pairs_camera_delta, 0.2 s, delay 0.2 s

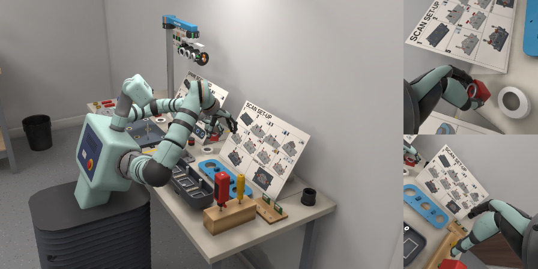R 68 -5 1362, -1 89 46, 87 -22 45, 81, tips 13 -10 103, 18 89 104, 3 90 105. L 62 3 1891, 13 80 59, -99 5 15, 36, tips 13 -14 104, 18 -63 105, 3 -63 105. Base. Camera 1746, 1 -89 -46

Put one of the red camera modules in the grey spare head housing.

R: position x=+0 y=+0 z=+0 rotation rx=+0.0 ry=+0.0 rz=+0.0 | L: position x=-26 y=+4 z=-13 rotation rx=-0.1 ry=-0.2 rz=+0.4 grip=-15 thumb thumb_x=+2 thumb_y=-28 thumb_z=-8 index index_x=-1 index_y=+18 index_z=-4 middle middle_x=+0 middle_y=+11 middle_z=-3 | base forward=+0 left=+0 turn_left=+0.0
